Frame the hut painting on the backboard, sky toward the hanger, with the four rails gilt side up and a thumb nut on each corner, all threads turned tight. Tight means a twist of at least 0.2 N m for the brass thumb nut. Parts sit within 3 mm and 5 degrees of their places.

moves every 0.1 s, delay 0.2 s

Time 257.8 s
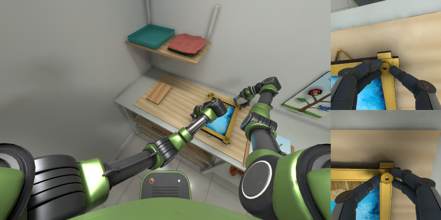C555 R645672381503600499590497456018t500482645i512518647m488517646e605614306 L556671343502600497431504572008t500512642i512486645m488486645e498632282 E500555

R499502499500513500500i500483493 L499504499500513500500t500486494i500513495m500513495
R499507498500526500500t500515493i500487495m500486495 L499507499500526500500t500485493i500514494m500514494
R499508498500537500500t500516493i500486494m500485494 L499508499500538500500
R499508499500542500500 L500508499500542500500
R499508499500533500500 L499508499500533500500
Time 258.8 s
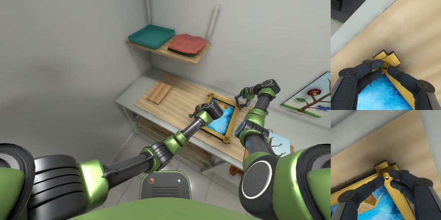C555 R646671383503600498558497419008t500489642i512514645m488515645e602624302 L557671344501600497472503596008t500512642i512486645m488486645e494637280 E500555

R499508498499515501500 L499508499499515501500
R499508498499529501500 L500508499499529501500
R499508498499541501500 L500508499499541501500
R499508499499543500500 L500508499500544500500
R499508499500533500500 L500508499500534500500
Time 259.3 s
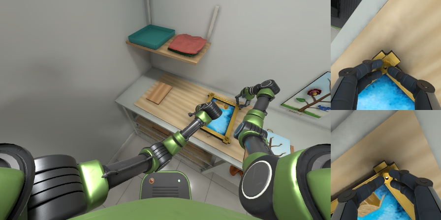C555 R646671383502600497539497408008t500489642i512514645m488515645e600626300 L557671344500600496494504600008t500512642i512486645m488486645e492639279 E500555

R498508499500520500500
Rt500515493m500486494
hold
hold
hold
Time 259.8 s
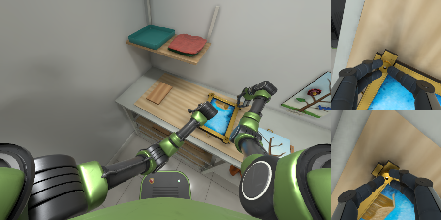C555 R646671383501600497511497401008t500489642i512514645m488515645e597630299 L557671344499600497523503597008t500511642i512486645m488486645e489641278 E500555

R499506499499501501500i500487495m500486495 L499506500499502500500t500486494
R499504500499502501500t500508497i500492497m500492497 L499504500t500492497i500508497m500508497
R499503500t500495501i500503500m500502500 L499503500499503500500t500505502i500497500m500497500
R499502500500502500500t500486503i500510501m500509501 L499502500500503500500t500514503i500490501m500490501
R499502500500501500500t500483503i500511501m500510501 Lt500516504i500489502m500488502
R499502499500497500500t500482504i500510501m500510501 L499503500500497500500t500518504i500490501m500489501
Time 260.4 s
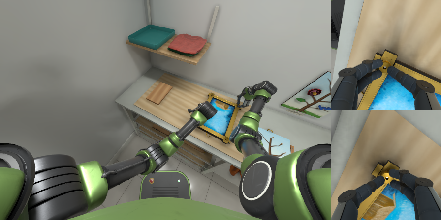C555 R646671383501600497509497400009t500489642i512515645m488516645e597630299 L557671344499600496524504597009t500511642i512485645m488485645e489641278 E500555

R498498499500480500500t500492502i500504501m500505501 L499499499500480500500t500507502i500496501m500496501
R498496497500461500500t500499500m500501500 L498496498500461500500t500501500i500499500
R498496498500446500500t500502500 L498497498500447500500m500501500
R499497498500439500500m500499500 L498497499500439500500t500498500
R499499499501437500500 L498500500501436501500
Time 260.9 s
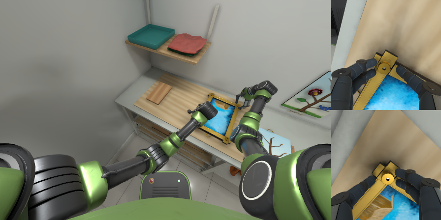C555 R645672382501600496531496405037t500472646i512525647m488526647e599627299 L556672343500600495503505600036t500528646i512474647m488474647e491639278 E500555

R498500499501439501500 L498501500501438501500t500499500
R497500499501454501500 L498501499501454501500
L498500499
hold
hold
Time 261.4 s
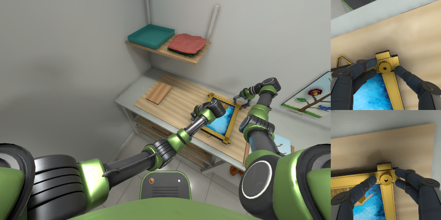C556 R645672382503600498588496452035t500473646i512525647m488525647e605614306 L556672343502600497433504574034t500526646i512475647m488475647e498632282 E500555

hold
hold
R498498498t500505500i500495500m500496500 L499499499t500496500i500504500m500504500
R498497498500501500500t500512500i500488500m500488500 L499498498500501500500t500488500i500512500m500512500
R498497498500502500500t500506498i500495499m500496499 L498498498500502500500t500494498i500504499m500504499
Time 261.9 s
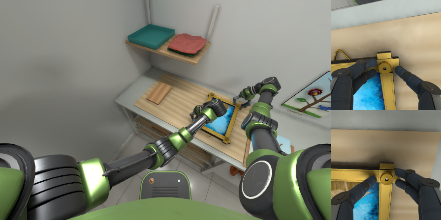C555 R645672382503600499590497458033t500474646i512524647m488524647e605613306 L556672343502600497429504570033t500525646i512475647m488476647e498632282 E500555

R498497498t500503500i500497500m500498500 L498498498t500498500i500502500m500502500
R498498498500502500500t500503499i500497499m500497499 L498499499500502500500t500498500i500502500m500502500
Rt500512496i500490497m500490497 L499499499t500489497i500509498m500509498
Rt500520492i500484495m500484495 Lt500481492i500515495m500516495
R499499498500502500500t500519492i500484494m500485495 L499500499500502500500t500481491i500515494m500516494
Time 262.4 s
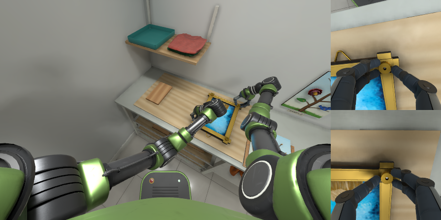C555 R645672381503600499590497456017t500483645i512517647m488517646e605614306 L555672343502600497431504572017t500517645i512483646m488482647e498632282 E500555

R499503498500513500500i500485494 L499503499500513500500m500516494
R499508499500526500500t500512494i500488495 L499508499500526500500t500489496i500511496m500511496
R499508499500537500500t500513494i500487495m500487495 L499509499500537500500
R499508499500541500500t500512494i500488495m500488495 L500509499500542500500t500488495i500512495m500512495
R499508499500533501500t500512495 L499509499500533500500t500487494i500513495
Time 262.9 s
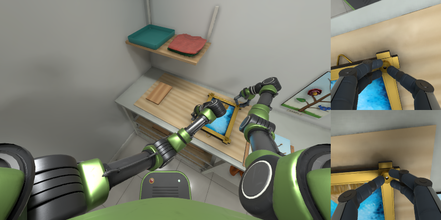C555 R645671382503600499579497438008t500489642i512514646m488515646e604618305 L556671344502600497446504584008t500511642i512486645m488486646e497634281 E500555

Rt500511495 Lm500513495
L499509499
L499509499499505501500
R498508499499501500500
hold
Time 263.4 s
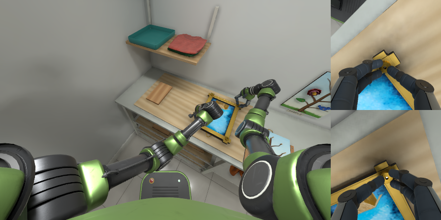C555 R646671383502600498558498419008t500489642i512514646m488515645e602623302 L557671344501600497471503596008t500511642i512486645m488486646e494637280 E500555

hold
R499508499499515500500t500512495 L499507499
R499508499499529500500 L499506500
R499508499499541501500
R499508499500544501500
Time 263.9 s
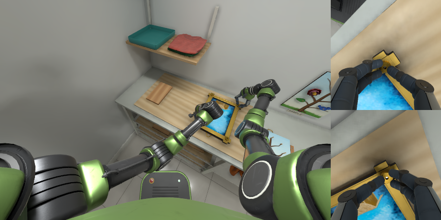C555 R646671383502600497544497410008t500489642i512514646m488515645e601625301 L557671344501600496472504596008t500511642i512486645m488486646e494637280 E500555

R499508499500534501500
hold
hold
hold
hold
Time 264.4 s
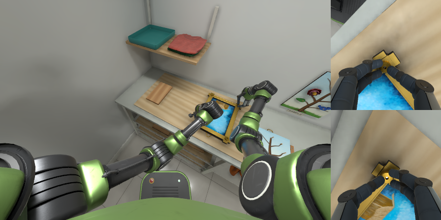C555 R646671383501600497511497401008t500489642i512514646m488515645e597630299 L557671345501600496472504596008t500511642i512486646m488486646e494637280 E500555

hold
R499506499499501500500
R499504500499502500500t500506497i500493497m500493497
R499503500t500494502i500503500m500502500
R499502500500502500500t500486503i500510501m500509501
Rt500483503i500512501m500510501 L499506499
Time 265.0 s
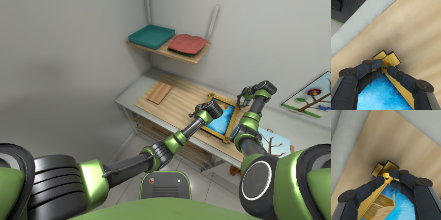C555 R646671383501600497509497400008t500489642i512514645m488515645e597630299 L556671344501600496472504596008t500511642i512486646m488486646e494637280 E500555

R499503500500497500500t500482503i500510501m500510501
R499499500500480500500t500493501i500504500m500504500
R499497499500461500500t500499500i500501500m500501500
R499497499500446500500t500502500
R499497499500439500500
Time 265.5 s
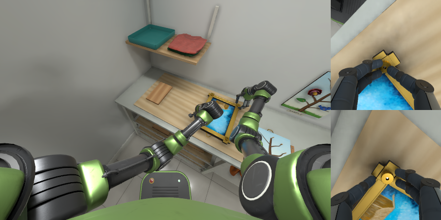C555 R645672382501600496524496403036t500472645i512525646m488525646e597628299 L556671344501600496472504596008t500511642i512486646m488486646e494637280 E500555

R498499499501437501500
R498500499501439501500
R497500499501454501500
hold
hold
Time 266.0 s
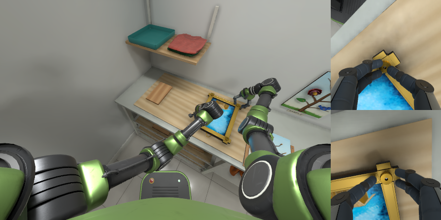C555 R645672382504600498586496449035t500473645i512525646m488525646e605616306 L556671344500600496472504596008t500511642i512486646m488486646e493637279 E500555

hold
hold
hold
Rt500504500i500496500m500497500
R500498499500501500500t500511500i500488500m500489500
R500498499500502500500t500511500m500489500
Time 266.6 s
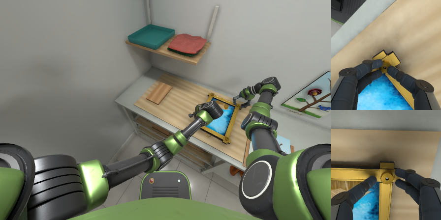C555 R645672382503600499590497458034t500474645i512525646m488525646e606613307 L556671344500600496472504596008t500511642i512486646m488486646e493637279 E500555

Rt500502500i500498500m500498500
R499499499500502500500t500509496i500494497m500494497
Rt500517492i500487495m500488495
Rt500521490i500484493m500484494
R499501499500502500500t500514494i500489496m500488496
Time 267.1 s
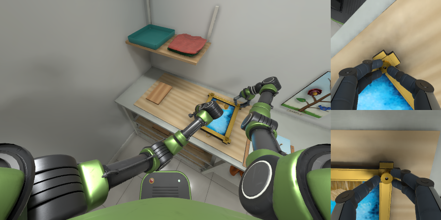C555 R645672382503600499590497456016t500483644i512516646m488517645e605614307 L556671344501600496472504596008t500511642i512486646m488486646e493637279 E500555

R499505499500513500500t500511495
R499507499500526500500t500512494i500489495
R499508500500537500500t500513494i500488495m500488495
R500508500500542500500i500487495m500487495
R499508500500533501500
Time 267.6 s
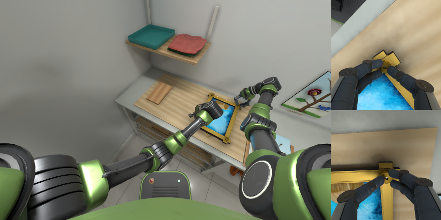C555 R645671382503600499582497443008t500489642i512514645m488515645e604618305 L556671344501600496472504596008t500511642i512486646m488486646e494637280 E500555

hold
hold
hold
R499508499499502500500
hold
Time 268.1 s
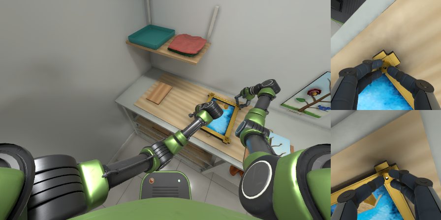C555 R646671383502600498559497419008t500489642i512513645m488515645e602623302 L557671345501600496472504596008t500511642i512486646m488486646e494637280 E500555

hold
R499508499499515500500
R499508499500529500500
R499508499500541500500
R499508499500544500500
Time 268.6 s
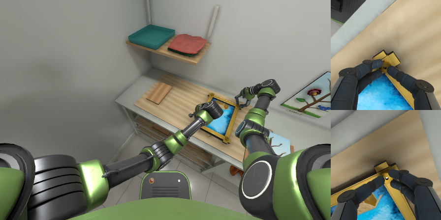C555 R646671383502600497553497416008t500489642i512513645m488515645e601625302 L557671344501600496472504596008t500511642i512486646m488486646e494637280 E500555

R499508499500534501500
R499508499500521501500
R498508499
hold
hold
